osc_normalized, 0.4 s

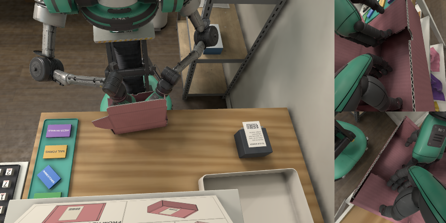R 392 -50 857, 1 -50 -87, 0 87 -50, 43, tips 15 17 125, 21 76 126, 4 74 125, -12 75 122, -28 76 109. L 400 86 798, 13 6 -99, -49 87 -1, 63, tips 15 -8 125, 21 -85 125, 4 -86 125, -12 -86 121, -28 -88 110. Base. Camera 818 49 1696, -42 11 -90, 15 99 5

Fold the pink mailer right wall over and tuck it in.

[0.000, -0.045, 0.016, 0.008, 0.003, -0.004, -0.50, 0.001, -0.058, -0.006, 0.000, 0.107, -0.006, 0.000, 0.086, -0.001, 0.000, 0.080, 0.000, 0.000, 0.080, -0.006, 0.000, 0.000, 0.000, 0.000, 0.000, 0.000, -0.32, 0.000, 0.000, 0.000, 0.000, 0.000, 0.000, 0.000, 0.000, 0.000, 0.000, 0.000, 0.000, 0.000, 0.000, 0.000, 0.000, 0.000, 0.000]
